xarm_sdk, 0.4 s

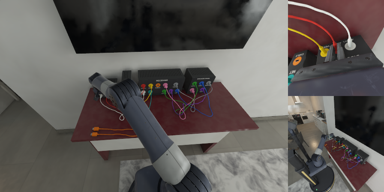R 665 366 50, 37 0 -93, 3 100 1, 11. Base. Head -6 46. Camera 22 147 676, 69 -7 -72, -10 -100 0
arm.set_servo_cartesian([664.8, 365.9, 50.0, 179.6, 21.7, 178.4])
arm.set_gripper_position(82)
base.move(0.0, 0.0, 0.0)
head.move(-5.7, 45.7)

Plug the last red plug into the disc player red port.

arm.set_servo_cartesian([663.2, 364.2, 50.0, 180.2, 21.7, 178.1])
arm.set_gripper_position(236)
base.move(0.1, 0.0, 0.0)
